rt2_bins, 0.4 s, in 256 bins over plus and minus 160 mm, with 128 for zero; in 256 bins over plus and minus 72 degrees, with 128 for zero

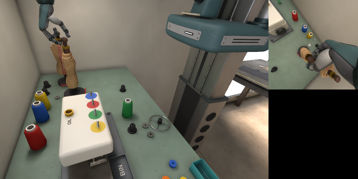R 588 -197 312, -58 -17 -80, 77 23 -60, 21, tips 16 22 124, 15 72 125, 7 44 74. Base. Camera 465 510 478, -27 -79 -54, -96 28 7

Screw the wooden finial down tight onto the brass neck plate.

0 126 130 128 128 128 212 199 128 128 128 128 128 128 128 128 128 128 128 128
